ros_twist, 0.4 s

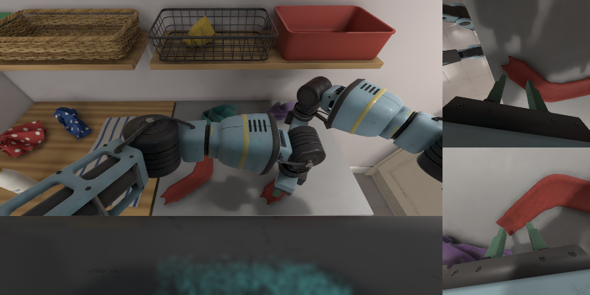R 543 -266 67, 0 0 -100, -91 41 0, 44. L 347 -180 71, 0 -1 -100, 91 -42 0, 42. Base. Head 0 54. Camera 129 0 578, 59 0 -81, 0 -100 0

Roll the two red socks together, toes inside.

right_twist: {linear: {x: 0.002, y: -0.002, z: -0.009}, angular: {x: 0.00, y: 0.00, z: 0.00}}
right_gripper: {position: 0.044}
left_twist: {linear: {x: 0.001, y: -0.004, z: -0.007}, angular: {x: 0.00, y: 0.00, z: 0.00}}
left_gripper: {position: 0.042}
cmd_vel: {linear: {x: 0.000, y: 0.000}, angular: {z: 0.000}}
head: {pan: 0.00, tilt: 0.00}
